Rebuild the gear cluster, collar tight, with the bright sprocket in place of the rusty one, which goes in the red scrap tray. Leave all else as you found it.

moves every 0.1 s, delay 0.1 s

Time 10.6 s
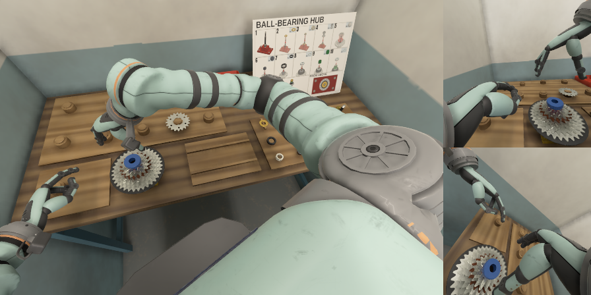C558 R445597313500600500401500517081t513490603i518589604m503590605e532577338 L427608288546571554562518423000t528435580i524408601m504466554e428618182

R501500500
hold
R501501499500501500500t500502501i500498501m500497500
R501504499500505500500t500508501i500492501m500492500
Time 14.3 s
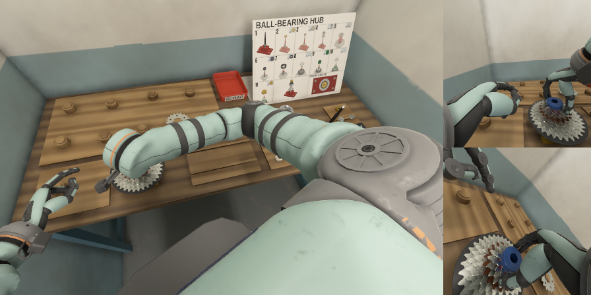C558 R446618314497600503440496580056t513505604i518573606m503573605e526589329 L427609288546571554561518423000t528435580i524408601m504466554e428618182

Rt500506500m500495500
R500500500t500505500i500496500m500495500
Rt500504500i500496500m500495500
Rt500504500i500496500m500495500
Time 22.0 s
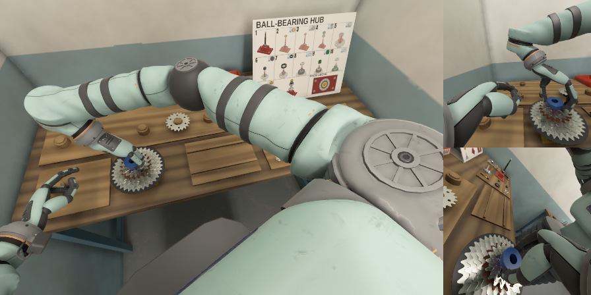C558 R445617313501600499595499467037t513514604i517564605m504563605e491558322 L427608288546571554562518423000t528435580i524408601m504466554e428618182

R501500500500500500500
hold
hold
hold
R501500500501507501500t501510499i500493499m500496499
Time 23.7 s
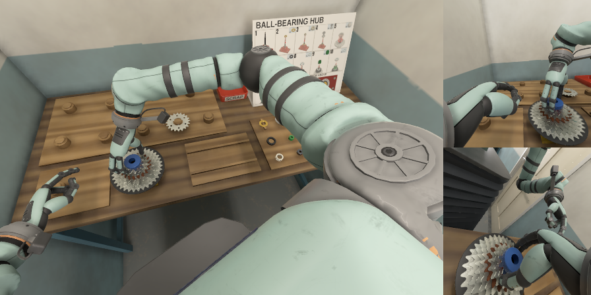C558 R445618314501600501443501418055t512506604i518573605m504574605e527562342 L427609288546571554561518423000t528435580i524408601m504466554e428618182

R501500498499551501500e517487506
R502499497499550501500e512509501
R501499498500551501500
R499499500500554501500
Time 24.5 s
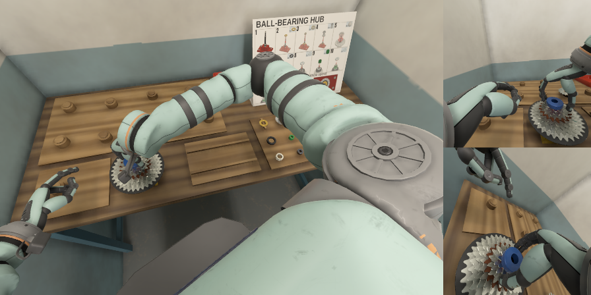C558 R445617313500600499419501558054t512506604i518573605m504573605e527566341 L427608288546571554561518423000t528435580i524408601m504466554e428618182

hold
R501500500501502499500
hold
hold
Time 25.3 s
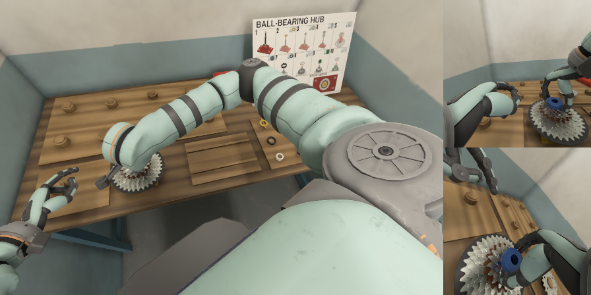C558 R445617314500600500431500573050t512508604i518570605m503571605e523568339 L427608288546571554561518423000t528435580i524408601m504466554e428618182

R501501500500448500500t501502500i500499500m500500499
R502501498499447500500t500506499i499497499m500499498
R502501498499448500500t500511498i499494499m501498498
R501500500499449500500t500511498i500491499m501495499
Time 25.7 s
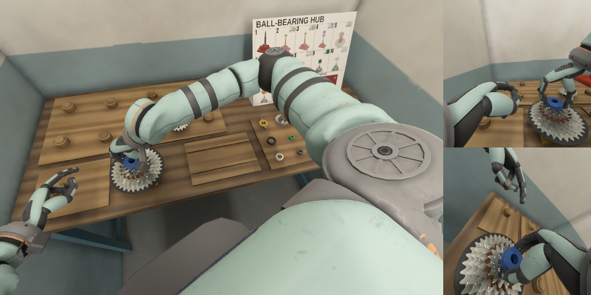C558 R445617313501600500400501508040t513514605i518567606m503567605e534563343 L427608288546571554561518423000t528435580i524408601m504466554e428618182

R500500501499449501500t499512498i500489499m501492499
R500500500499448501500
R500500499500447500500
R500500499499447500500t498512498
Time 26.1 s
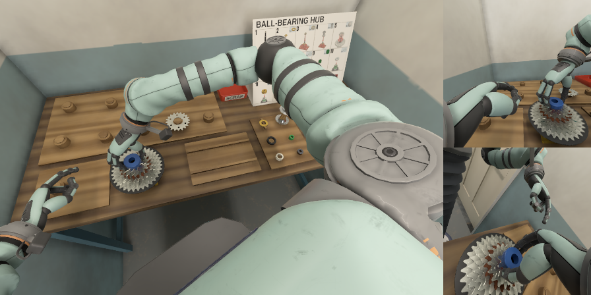C558 R445617314500600501424501436038t514515604i518565606m503567605e531559344 L427608288546571554562518423000t528435580i524408601m504466554e428618182

R500500499499447500500
R501500499500447500500
R501500499501447500500
R500500499501447499500
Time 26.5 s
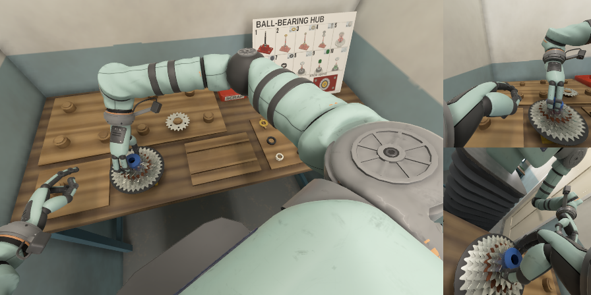C558 R445617314499600499493499400038t514515605i518565606m503566605e515563338 L427608288546571554562518423000t528435580i524408601m504466554e428618182

R500500499501447499500
R501500499501447500500t497513497i500492498
R501500499501447500500
R501500499502449500500
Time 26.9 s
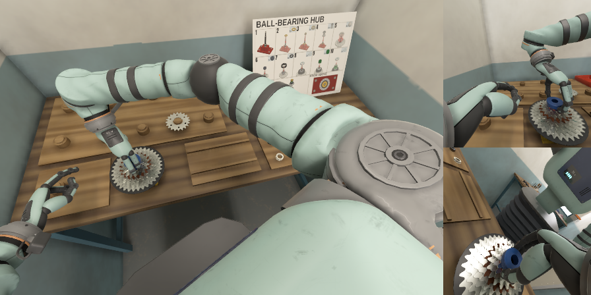C558 R445617314499600499567500426038t513514605i518564606m503565605e498560328 L427608288546571554562518423000t528435580i524408601m504466554e428618182

R501499499502467500500
R501499499501487499500
hold
R500500499501500500500
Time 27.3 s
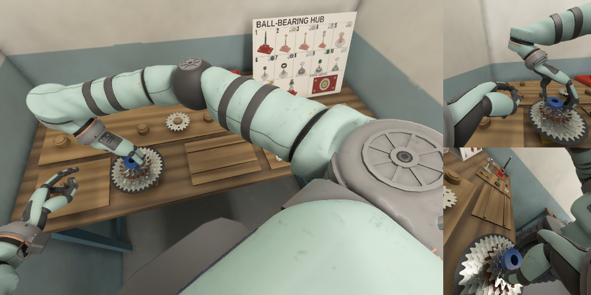C558 R446617314500600499594500467038t512513604i518564605m503565605e492559322 L427608288546571554561518423000t528435580i524408601m504466554e428618182

hold
R501499499
hold
Rt499511498i499494499m501496499
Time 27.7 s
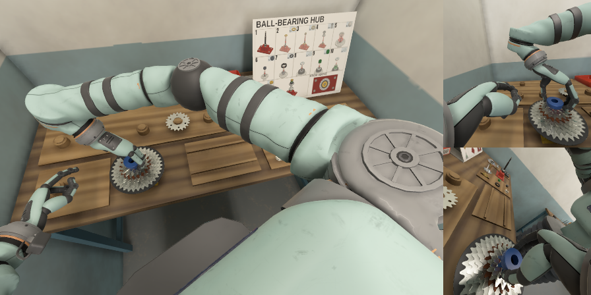C558 R445617314500600500594500467038t512514604i518564605m503566605e492559322 L427608288546571554561518423000t528435580i524408601m504466554e428618182

R501500498500505500500t499504500i500498500m500498500
R501500498500513500500t500499500i500501500m500501500
R501499499500528500500t500499500i500501500
R501500499500543500500t500499500i500502500m500503500
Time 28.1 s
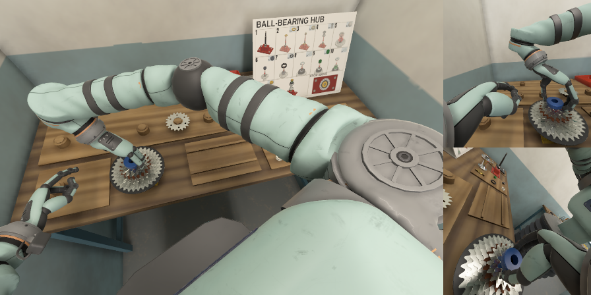C558 R445617313500600500591500458040t512513604i519565605m503565605e493559323 L427608288546571554561518423000t528435580i524408601m504466554e428618182

R501501500500551500500t501498500i500502500m500504500e527504521
R502500501500553500500t501495500i500505500m500506500
R502500500500553500500t501494500i500506500
R501500500500553501500t500496500i499505500
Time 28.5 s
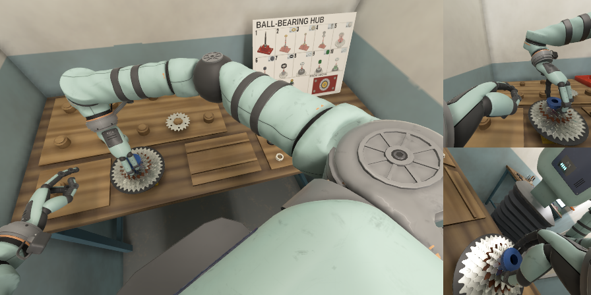C558 R445617313500600501531500405048t512509604i519568605m503570605e508562334 L427608288546571554561518423000t528435580i524408601m504466554e428618182

R501500500499553501500t500498500e546504521
R501500500499553501500
R501501500500553501500
R501500500500552501500
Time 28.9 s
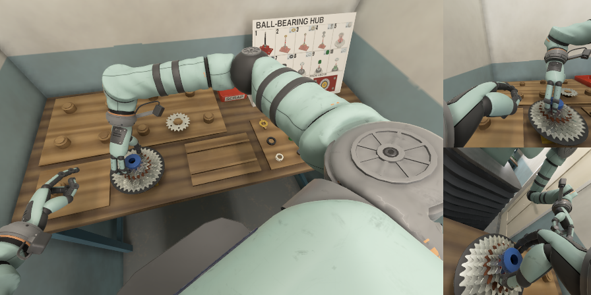C558 R445618314501600501453501412054t512506604i518572605m503572605e526562342 L427609288546571554561518423000t528435580i524408601m504466554e428618182

R502500499500551501500
R502500498499549500500
R501500497499548500500e511503502
R501500498500550501500
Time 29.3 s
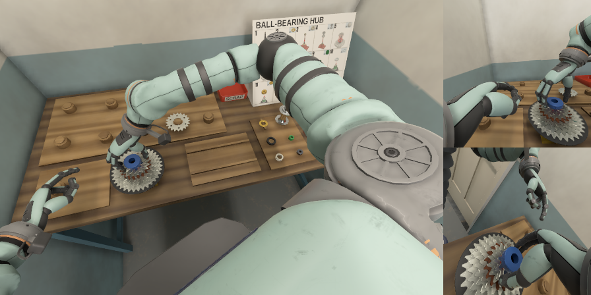C558 R445618314501600500408501460054t512506604i518572605m503572605e533556345 L427609288546571554561518423000t528435580i524408601m504466554e428618182

R500500500500553501500
R499499500500554501500
R499499500501554501500
R500500500501553500500
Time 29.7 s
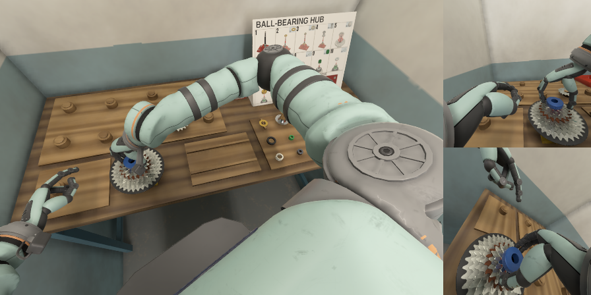C558 R445617313500600499407501537054t512506604i518572605m503572605e531564343 L427608288546571554561518423000t528435580i524408601m504466554e428618182

R500500500502537500500
R500500500502515500500
R501500500501503499500
hold
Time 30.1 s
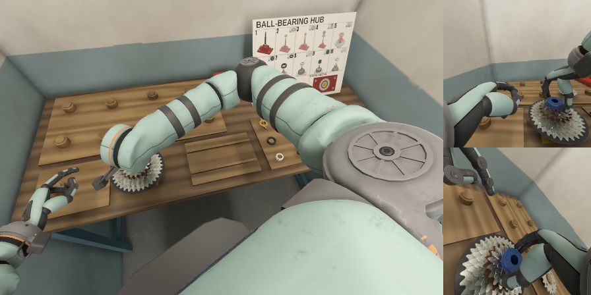C558 R445617314499600500439499579054t512506604i518572605m503572605e521567339 L427608288546571554562518423000t528435580i524408601m504466554e429618182

hold
R501501499500494500500t500502500i500498500m500499500
R501501499500486500500t500508500i500493500m500493500
R501500500500470500500t500513500i500488500m500488500
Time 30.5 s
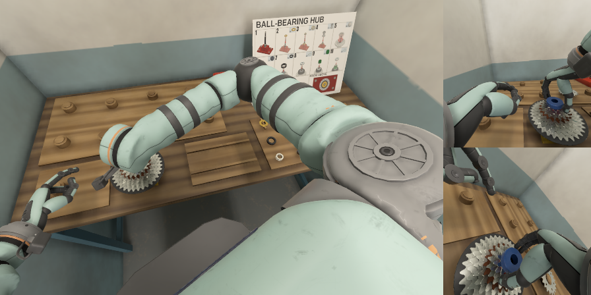C558 R445617314500600500436500577054t512506604i518572605m503572605e521567339 L427608288546571554562518423000t528435580i524408601m504466554e428618182

R501500500500455500500t500512500i500488500m500488500
R501500500500449500500t500501500i500499500m500501500
R502500499499447500500t500505499i500497499m501500498
R502500498499448500500t500510498i500494499m501498498
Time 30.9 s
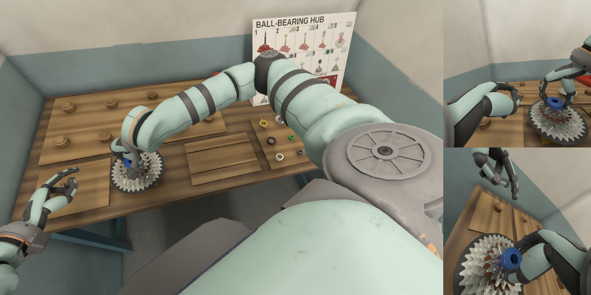C558 R445617314501600500404501528039t513513605i518565606m503565606e532564343 L427608288546571554561518423000t528435580i524408601m504466554e428618182

R501500499499449500500t501511498i500491499
R500500501500449500500t500512498i500489499m500493499
R500499501500448501500m501492499
R500499499499447501500
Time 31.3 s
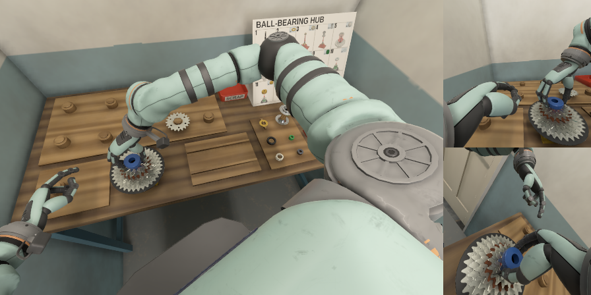C558 R446618314501600501412501452039t514515604i518566605m503567605e533557345 L427608288546571554562518423000t528435580i524408601m504466554e428618182

R500500499499446500500
R500499499500446500500
R501499499500447500500
R501500498500447500500
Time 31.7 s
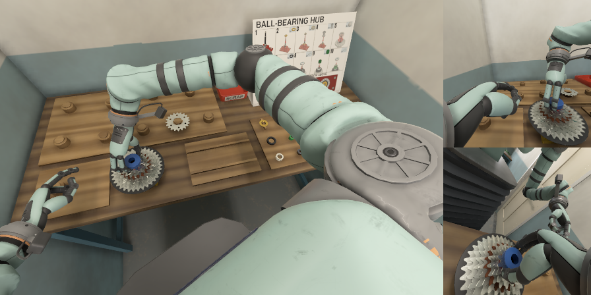C558 R445617314500600500474500404038t514515604i518565606m503566605e520562340 L427608288546571554562518423000t528435580i524408601m504466554e428618182

R500500498501447500500
R501499499501447500500t499513498i500492499m500496500
R501499499501447500500
R501500498502447500500
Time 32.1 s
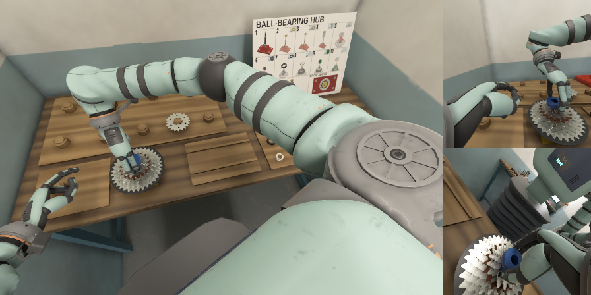C558 R445617314499600499551499414038t514514604i518564606m504564605e502561330 L427608288546571554562518423000t528435580i524408601m504466554e428618182

R501500498502449500500
R501500499502467500500
R501500499501488500500
hold
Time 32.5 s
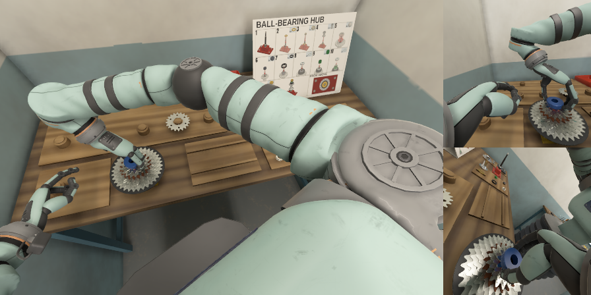C558 R445617314499600499594500465038t514514605i518564606m503564606e493559323 L427608288546571554562518423000t528435580i524408601m504466554e429618182

hold
R501500499501506500500t499508499i499496499m500499499
R501500499501514500500t500501500i500499500m500499500
R501500499501530500500t500499500i500501500m500501500
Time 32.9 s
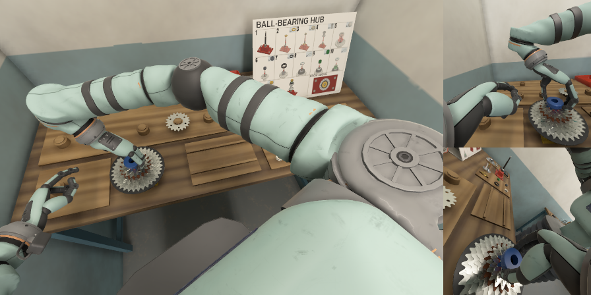C558 R445617314500600499593500463038t514514605i518564606m503564606e492559323 L427608288546571554562518423000t528435580i524408601m504466554e428618182

R501500499500545500500t501498500i500502500m500502500
R501500500500551500500t501498500i500502500m500503500e527503522
R501500500500552500500t501498500i500503500m500503500
R502500500500553500500t500494500i500507500m500507500
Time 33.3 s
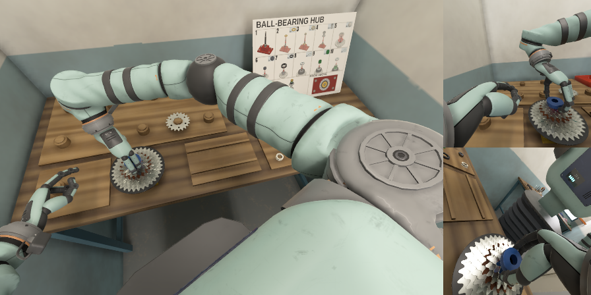C558 R445617313500600500556500417043t514511605i519566606m503566605e500560329 L427608288546571554561518423000t528435580i524408601m504466554e428618182

R502500500499553500500t499495500
R501500500499552501500i499504500
R501500500500552501500t499499500e543499517
R501500500500553500500
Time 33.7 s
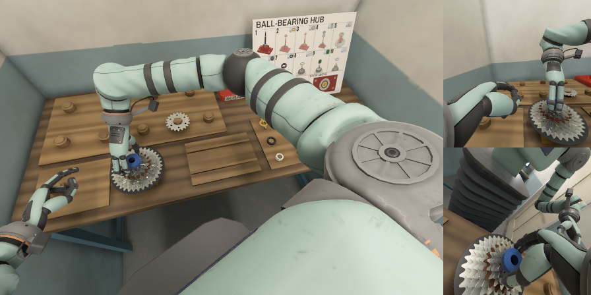C558 R445617313500600500480500402054t514506605i518572606m503572605e518563339 L427608288546571554561518423000t528435580i524408601m504466554e428618182

R501500500500553501500
R502501499500551501500
R502500498500548501500
R501500497500547500500e510504501
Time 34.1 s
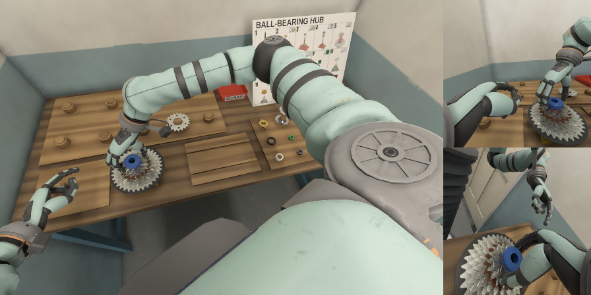C558 R445618314501600501416501446054t513506605i518573606m503573605e532557344 L427608288546571554561518423000t528435580i524408601m504466554e428618182

R500500498499549500500
R500499500500551501500
R500499500501553501500
R499499500501553501500
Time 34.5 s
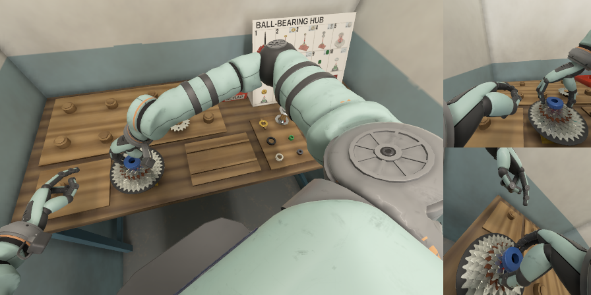C558 R446618313501600499402501517054t513506605i518573606m503573605e533561344 L427608288546571554561518423000t528435580i524408601m504466554e428618182

R500500499501552500500
R500500499501537500500
R500500500502516500500
hold
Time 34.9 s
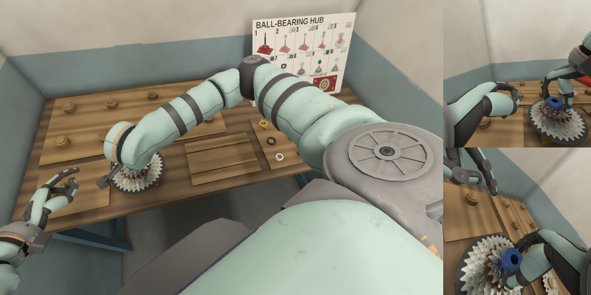C557 R445617314499600499436500577054t513506605i518573606m503573605e522567339 L427609288546571554562518423000t528435580i524408601m504466554e429618182

hold
R501500499500494500500t500501500m500499500
R501500499500485500500t500506500i500495500m500493500
R501501500500470499500t500512500i500489500m500488500
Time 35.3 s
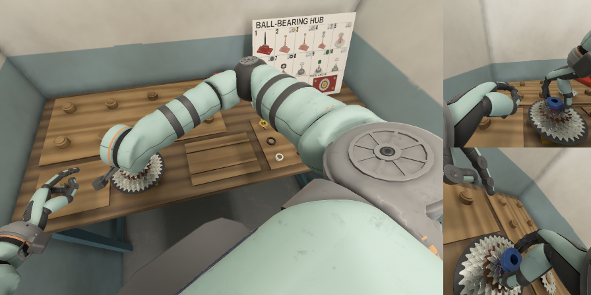C558 R445617314499600500436500577054t513506605i518573606m503573605e521567339 L427608288546571554561518423000t528435580i524408601m504466554e428618182

R501501499500456499500m500488500
R502500499500448500500t500510500i500490500m500494500
R502500499499447500500t499501500i500498500m501498499
R502500499499448500500t499505499i500495499m501496498
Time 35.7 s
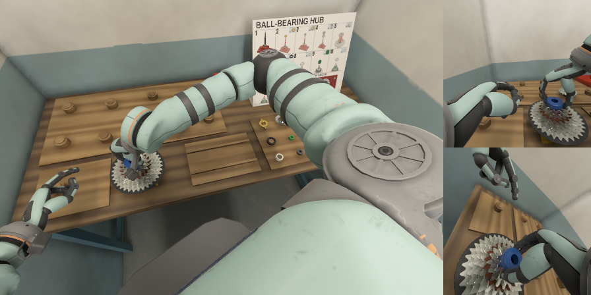C558 R445618313501600500404501528039t514514605i518566606m503566606e532564343 L427609288546571554561518423000t528435580i524408601m504466554e428618182

R502500500499449501500t499510498i500491498m501493498
R501500501499450501500t499511498
R500499500500450500500m501492498
R500499499499449500500
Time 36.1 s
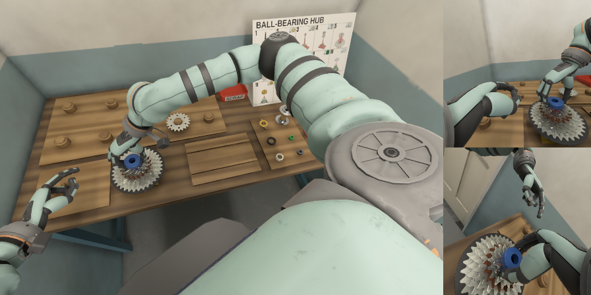C558 R446618314501600501412501453038t514515605i518565606m503566606e533557345 L427609288546571554562518423000t528435580i524408601m504466554e428618182

R501500499499447500500
R501499499499447500500t498509498m501494498
R501499499500447500500t498508499i499493499
R501499499500447500500t499509498
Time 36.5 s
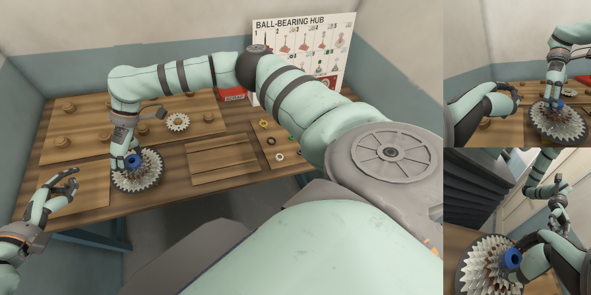C558 R445617314500600500482500402038t513514605i518565605m504565605e516562338 L427609288546571554562518423000t528435580i524408601m504466554e428618182

R500499499500447500500t500511498i499492499m500495499
R500499499501447500500
R500499499502448500500t500512498i500493499
R501499499501448500500
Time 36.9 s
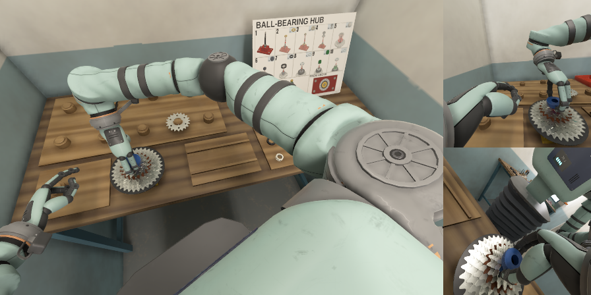C558 R445617314499600499550499413038t513514604i517564605m504564605e502561330 L427609288546571554562518423000t528435580i524408601m504466554e429618182

R501499499501449500500
R500499498502465500500
hold
R501499499501498500500
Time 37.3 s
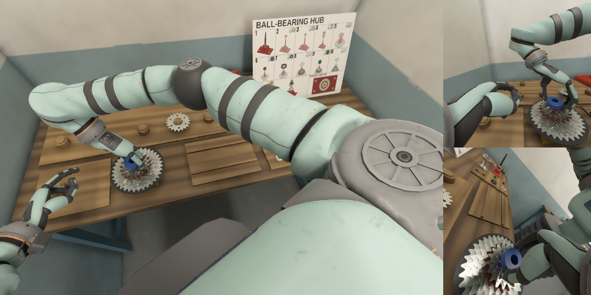C558 R445617314500600499594500465038t514514604i518564605m504564605e492559323 L427609288546571554562518423000t528435580i524408601m504466554e429618182

hold
Rt498510499i500494499m500497500
R501500499501505500500t499504500i500497500m500499500
R501500499500511500500t500499500i500501500m500501500
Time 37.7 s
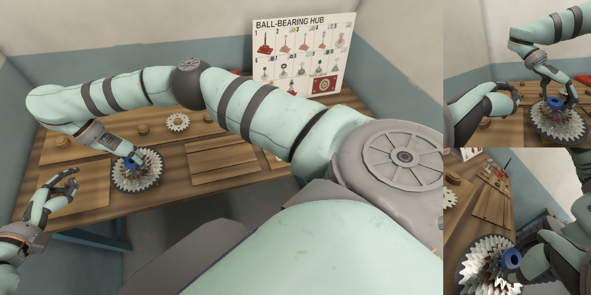C558 R445617314500600500593500464038t514513605i518564605m504564605e492559323 L427608288546571554561518423000t528435580i524408601m504466554e428618182

R501499499500526500500
R501500499500543500500t501498500i500502500m500502500
R501501500500551500500t501498500i500502500m500503500e526503522
R502500500500552500500t501496500i500505500m500505500
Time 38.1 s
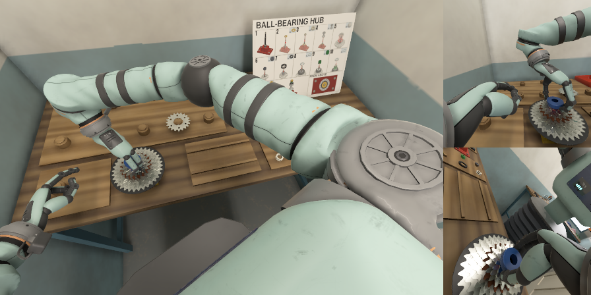C557 R445617313500600500567500426042t514511605i518566606m503566605e496560326 L427609288546571554562518423000t528435580i524408601m504466554e429618182

R502500500500552500500t499495500i500506500m500506500
R501500500499553501500m500505500
R501500500499553501500
R501500500500553500500t499499500e544498518
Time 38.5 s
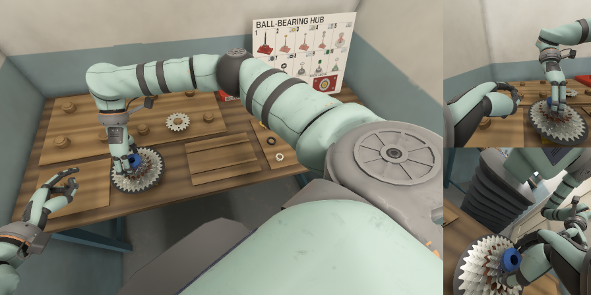C558 R445617313500600500493500400052t514507605i518572606m503572605e512562337 L427608288546571554561518423000t528435580i524408601m504466554e428618182

R501500500500553500500
R502501499500552501500
R502501499500551501500
R501500499500549501500
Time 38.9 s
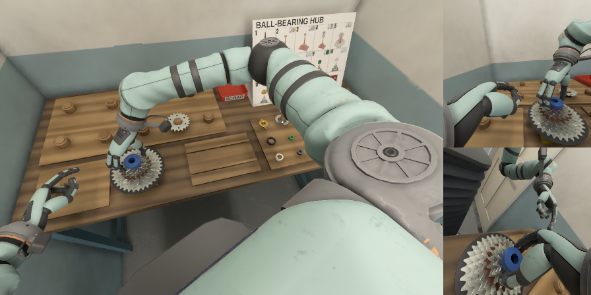C558 R445618314501600501424502436054t513506605i518572606m503572605e529559343 L427608288546571554561518423000t528435580i524408601m504466554e428618182

R501500497499547501500e511500502
R501500497499548501500
R500499500500551501500
R500499501500553501500
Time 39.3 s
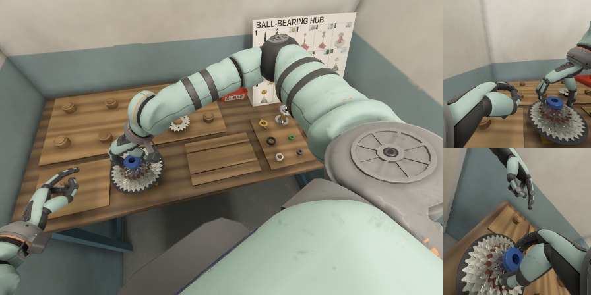C558 R446618313501600499400501504054t513506605i518572606m503572605e534558345 L427608288546571554561518423000t528435580i524408601m504466554e428618182

R500499500501553501500
R500500499501553500500
R500500499501541500500
R500499500502520500500
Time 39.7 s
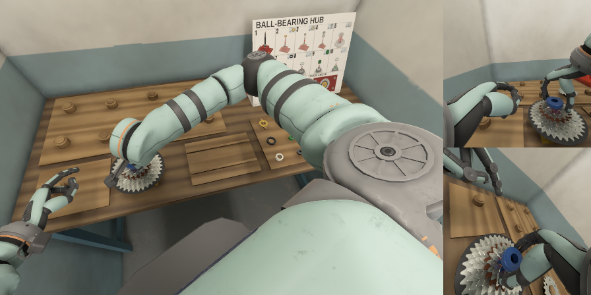C558 R445617313499600499431500573054t513506605i518572606m503572605e524565341 L427608288546571554562518423000t528435580i524408601m504466554e428618182

hold
hold
R501501499
R500501499500497499500t500505500i500495500m500494500
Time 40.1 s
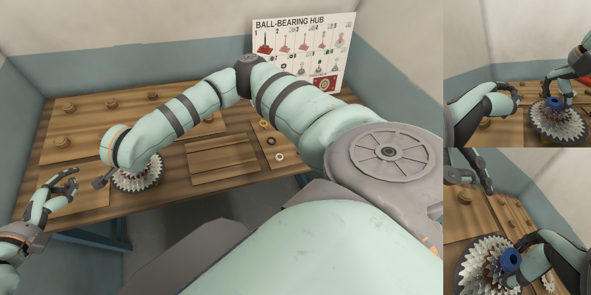C558 R445617314499600500439499579054t513506605i518572606m503572605e520565339 L427608288546571554561518423000t528435580i524408601m504466554e428618182

R500501499500491499500t500511500i500490500m500489500
R501500499499478499500t500511500i500489500m500488500
R502500499499462499500t500511500i500490500m500495500
R502500499500451500500t499500499i499498499m500499499
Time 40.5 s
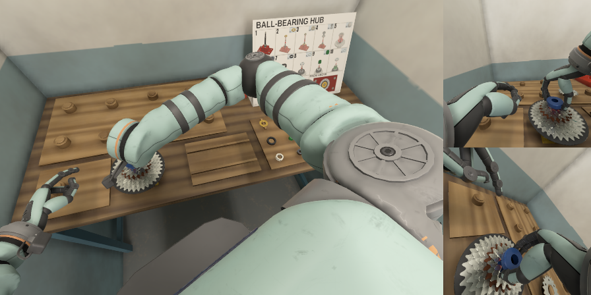C558 R445617313501600500416501555039t514514605i518565606m503565606e527565341 L427608288546571554561518423000t528435580i524408601m504466554e428618182

R502501499499447500500t499505499i499495499m500498499
R502501499499447500500t500510498i499491498m500495499
R501500499499449500500t500511498
R501500500499450500500i500490498m501494499
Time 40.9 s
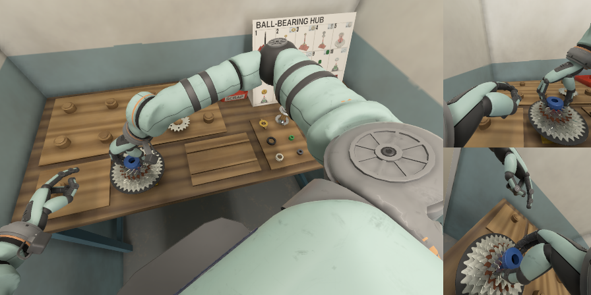C558 R445617313502600501401502488038t513515604i517566605m503565605e534560344 L427608288546571554561518423000t528435580i524408601m504466554e428618182

R501500500499449501500m501495499
R500500500498447501500
R500500499498447500500t499510498i500491499
R501500499499447500500
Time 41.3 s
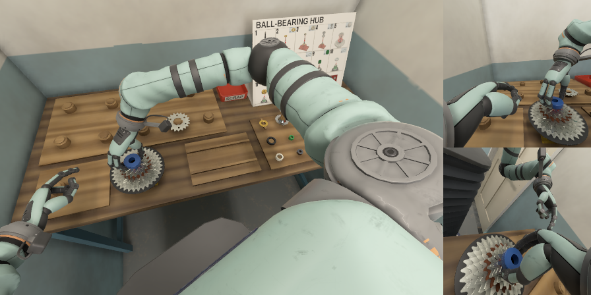C558 R445617314501600500438501421038t514514604i518565605m503565605e529559343 L427608288546571554562518423000t528435580i524408601m504466554e428618182

R501500499500447500500
R500500499500447500500
R501500499500447500500
R501500498500448500500
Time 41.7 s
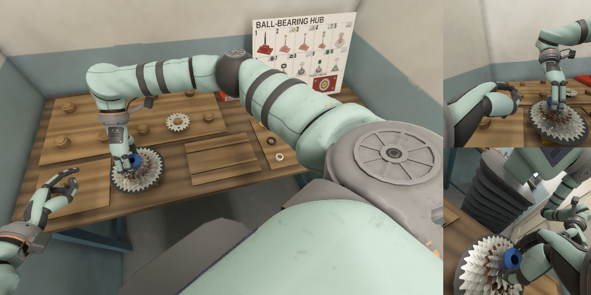C558 R445617314501600499514499401038t513514604i518564605m503564605e512562336 L427608288546571554562518423000t528435580i524408601m504466554e428618182

R500500498501448500500
R501500499501447500500
R501500499501447500500
R500500499501457500500
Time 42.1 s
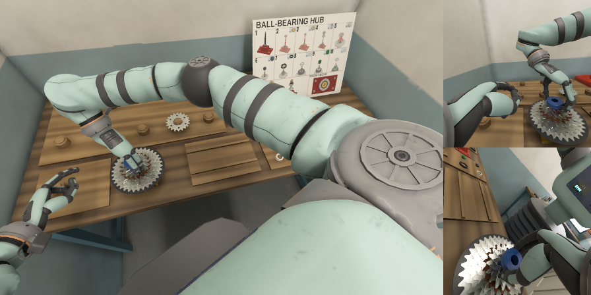C558 R445617314500600499581499441038t513513604i518563605m503563605e496560326 L427608288546571554562518423000t528435580i524408601m504466554e428618182

R500500499501478500500
R501500499
hold
hold
